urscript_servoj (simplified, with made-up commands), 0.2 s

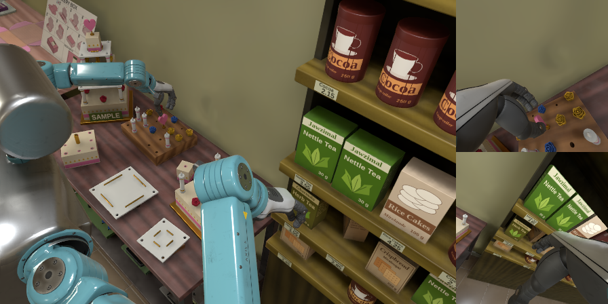R joints 126 76 -75 128 84 -97 59, 449 -330 397, 0 0 -100, 98 -18 0, 96, tips 15 -12 123, 21 106 124, 4 106 125. L joints 78 61 -69 93 47 -67 58, 622 404 149, 0 0 -100, -93 -37 0, 35, tips 15 -22 124, 24 -71 125, 7 -72 125. Torso joints 187. Base. Camera 112 -629 1007, 45 58 -68, 81 -59 3
right: servoj([2.2066, 1.3339, -1.3134, 2.2419, 1.4703, -1.7011, 1.0363])
right: rq_move(0)
right: set_thumb([0.015, -0.012, 0.123])
right: set_index([0.021, 0.106, 0.124])
right: set_middle([0.004, 0.106, 0.125])
left: servoj([1.3626, 1.0675, -1.2007, 1.6167, 0.8278, -1.1629, 1.0092])
left: rq_move(163)
left: set_thumb([0.015, -0.022, 0.124])
left: set_index([0.024, -0.071, 0.125])
left: set_middle([0.007, -0.072, 0.125])
set_torso([0.187])
set_base([0.000, 0.000, 0.0000])

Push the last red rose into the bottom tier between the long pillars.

right: servoj([2.2079, 1.3329, -1.3126, 2.2405, 1.4713, -1.7028, 1.0359])
left: servoj([1.3779, 1.0391, -1.2073, 1.4360, 0.8175, -1.1438, 1.0194])
left: rq_move(162)
set_torso([0.186])
